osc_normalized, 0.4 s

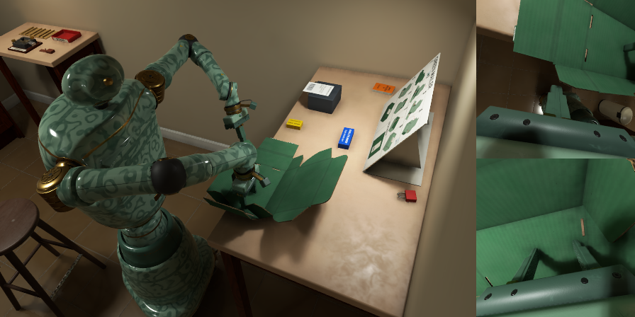R 474 66 15, 1 0 -100, -14 -99 0, 65. L 368 327 30, 31 -32 -90, -20 -94 26, 0. Base. Camera 810 -661 983, -31 65 -69, 94 33 -12

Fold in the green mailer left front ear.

[0.000, 0.000, 0.000, 0.000, 0.000, 0.000, -0.18, 0.010, 0.000, 0.001, 0.000, 0.000, 0.000, 0.99, 0.000, 0.000, 0.000]
